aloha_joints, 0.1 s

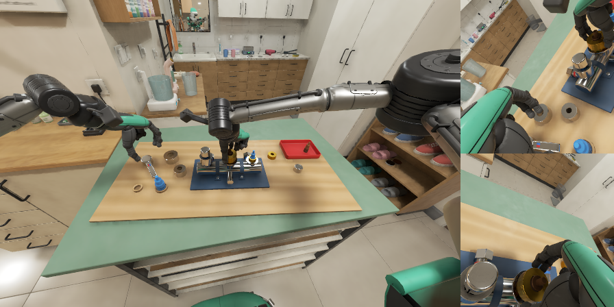R joints 111 32 -110 108 64 -87 112, 513 -98 979, 1 1 -100, 84 -55 0, 52, tips 15 13 124, 24 80 126, 6 80 125, -10 40 66, -22 39 59. L joints 79 57 -64 110 76 -68 15, 517 152 1032, 0 0 -100, -81 58 0, 58, tips 15 -10 124, 24 -83 125, 6 -83 125, -10 -41 66, -21 -39 60. Torso joints 272. Base. Head -11 36. Camera 128 -17 1333, 73 -16 -67, -19 -98 2
[1.371, 1.001, -1.120, 1.925, 1.325, -1.183, 0.270, 0.61, 0.015, -0.010, 0.124, 0.024, -0.083, 0.125, 0.006, -0.083, 0.125, -0.010, -0.041, 0.066, -0.021, -0.039, 0.060, 1.937, 0.554, -1.915, 1.888, 1.109, -1.522, 1.955, 0.54, 0.015, 0.013, 0.124, 0.024, 0.080, 0.126, 0.006, 0.080, 0.125, -0.010, 0.040, 0.066, -0.022, 0.039, 0.059, 0.272, 0.000, 0.000, 0.000, -0.197, 0.635]

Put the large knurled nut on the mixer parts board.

[1.370, 1.001, -1.120, 1.924, 1.325, -1.182, 0.269, 0.61, 0.015, -0.010, 0.124, 0.024, -0.083, 0.125, 0.006, -0.084, 0.125, -0.010, -0.041, 0.066, -0.021, -0.040, 0.060, 1.901, 0.377, -1.894, 1.664, 1.297, -1.773, 2.333, 0.54, 0.015, 0.013, 0.124, 0.024, 0.081, 0.126, 0.006, 0.080, 0.125, -0.010, 0.040, 0.066, -0.021, 0.039, 0.059, 0.272, 0.000, 0.000, 0.000, -0.196, 0.635]
